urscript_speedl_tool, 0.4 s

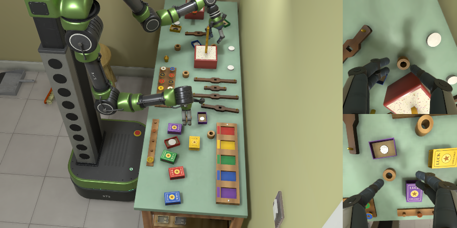R 74 1433 1160, 9 100 -1, -4 0 -100, 68, tips 0 -43 146, 12 42 147, -12 41 147. L 243 1434 1732, 0 100 0, 68 0 -73, 43, tips 0 31 145, 12 -30 147, -12 -29 147. Base. Camera 2259, 0 77 63, 100 0 0

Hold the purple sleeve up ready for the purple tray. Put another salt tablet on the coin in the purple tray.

speedl(in_tool([-0.128, 0.063, 0.019, 0.01, 0.16, 0.10]), a=5) # right
rq_move(111) # right
set_thumb([0.000, 0.000, 0.000]) # right
set_index([0.000, 0.000, 0.000]) # right
set_middle([0.000, 0.000, 0.000]) # right
speedl(in_tool([0.087, 0.146, 0.035, 0.01, -0.01, -0.30]), a=5) # left
rq_move(167) # left
set_thumb([0.000, 0.000, 0.000]) # left
set_index([0.000, 0.000, 0.000]) # left
set_middle([0.000, 0.000, 0.000]) # left
set_base([0.000, 0.000, 0.000])
